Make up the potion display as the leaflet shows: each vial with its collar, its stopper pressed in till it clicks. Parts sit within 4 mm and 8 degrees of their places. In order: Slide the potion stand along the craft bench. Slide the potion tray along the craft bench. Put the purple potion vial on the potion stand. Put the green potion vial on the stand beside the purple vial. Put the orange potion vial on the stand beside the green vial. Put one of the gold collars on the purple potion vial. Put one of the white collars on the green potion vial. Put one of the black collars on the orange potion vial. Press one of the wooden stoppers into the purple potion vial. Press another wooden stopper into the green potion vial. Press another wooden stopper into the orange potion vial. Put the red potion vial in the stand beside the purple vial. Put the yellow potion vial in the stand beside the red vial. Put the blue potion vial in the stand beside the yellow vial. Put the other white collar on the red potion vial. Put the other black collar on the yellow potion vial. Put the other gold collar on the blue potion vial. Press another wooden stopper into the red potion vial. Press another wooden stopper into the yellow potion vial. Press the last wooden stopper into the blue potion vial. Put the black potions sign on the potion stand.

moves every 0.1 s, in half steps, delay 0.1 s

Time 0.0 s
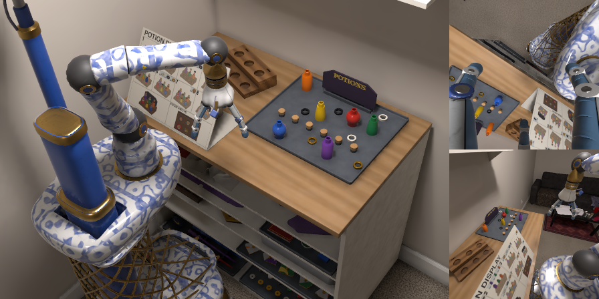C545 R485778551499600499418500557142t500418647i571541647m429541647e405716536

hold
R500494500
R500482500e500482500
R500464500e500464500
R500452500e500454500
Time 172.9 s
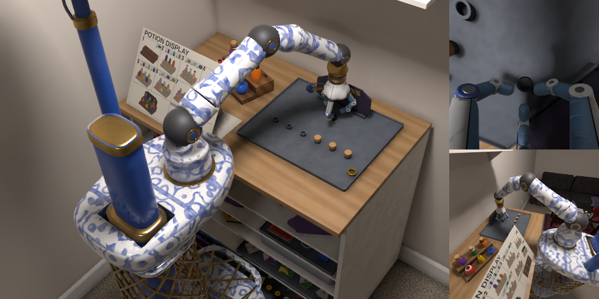C545 R579847628500600500551500586036t500474633i522513633m477513633e518741595

hold
R495512504
R493526507
R494534505
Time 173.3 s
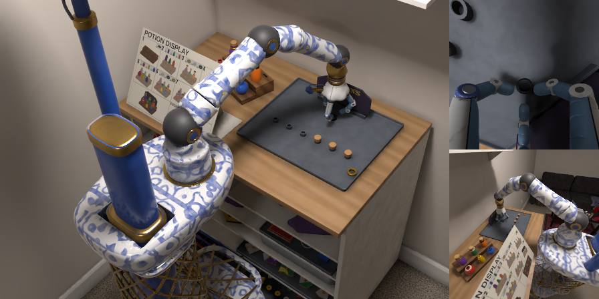C545 R579849629500600500551500586036t500474633i522513633m477513633e518741595

R498532503500498500500
R500520500
R500506500500500500500
Ri501500500
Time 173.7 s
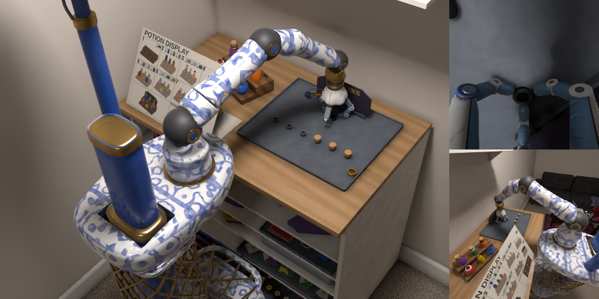C545 R578854629500600500550500586036t500474632i522513632m477513633e519745597

hold
Rt500503500i498499500m503499500
Rt500505500i496498500m504498500
Rm504498500
Rt500503500i496498500m504498500
Rt500498500i496498500m499500500
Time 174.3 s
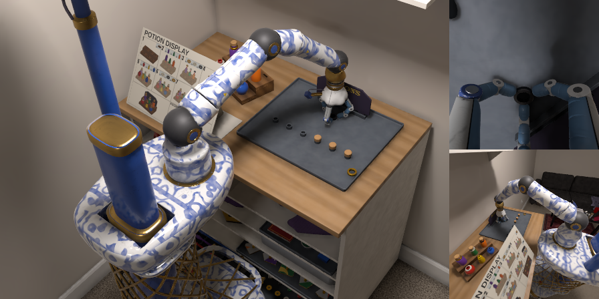C545 R578854629500600500550500586029t500478632i519511632m480511632e519745597

Rt500499500i500499500m501499500
Rt500501499i497498498m504498498
R500504497t500504498i496497497m507497496
Rt500505498i494497497m508496496
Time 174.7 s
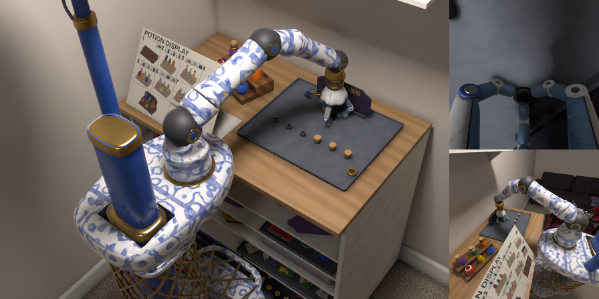C545 R578854630500600500550500586028t500477632i518510632m481511632e519745597

Rm506496497
hold
R500498500
R500488500
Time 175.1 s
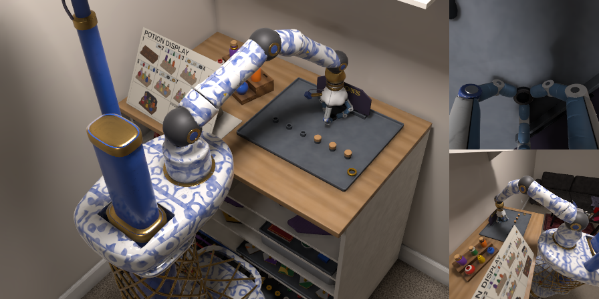C545 R578854629500600500550500586026t500478631i517510631m482511632e519745597

R497460500t500503499i496498498m505497498
R490428500t500502499i497498498m504498498
R474410501500504500500
R458408504499506502500m504497498
